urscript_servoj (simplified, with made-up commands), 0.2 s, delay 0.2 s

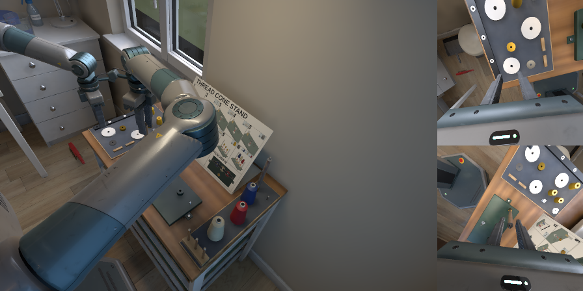R joints 100 -8 -96 79 -79 85 147, 540 191 192, 0 0 -100, 87 49 0, 32. L joints 101 76 -115 123 -96 77 -138, 453 436 81, 0 0 -100, -8 -100 0, 43. Torso joints 654. Base. Camera 269 -418 798, 52 46 -72, 75 -64 13
right: servoj([1.7410, -0.1444, -1.6708, 1.3847, -1.3854, 1.4787, 2.5708])
right: rq_move(190)
left: servoj([1.7635, 1.3329, -1.9988, 2.1470, -1.6720, 1.3446, -2.4085])
left: rq_move(170)
set_torso([0.654])
set_base([0.000, 0.000, 0.0000])

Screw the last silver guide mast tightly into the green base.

right: servoj([1.8544, -0.0819, -1.5500, 1.3369, -1.2995, 1.6289, 2.1613])
left: servoj([1.7636, 1.3316, -1.9987, 2.1466, -1.6717, 1.3450, -2.4076])
set_base([0.000, 0.000, 0.0005])
